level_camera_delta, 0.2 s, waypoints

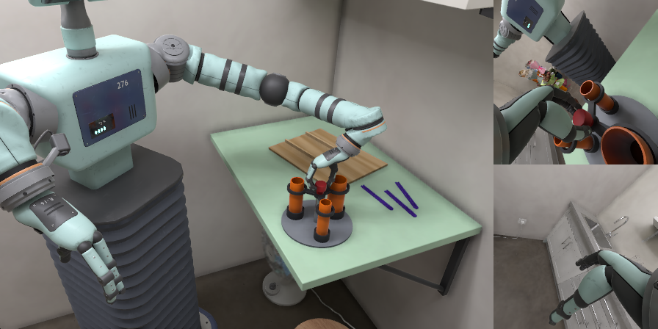R -201 363 324, 0 100 0, 84 0 -55, 81, tips 13 -10 103, 18 89 104, 3 90 105. L 191 585 818, -1 100 -1, 98 1 21, 29, tips 14 -18 104, 20 -60 105, 5 -60 106. Base. Camera 721, -1 54 84, 100 1 0

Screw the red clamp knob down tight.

R500500500500500500500 L500500501501461501505t500502500i500498500m500496500 B500500500
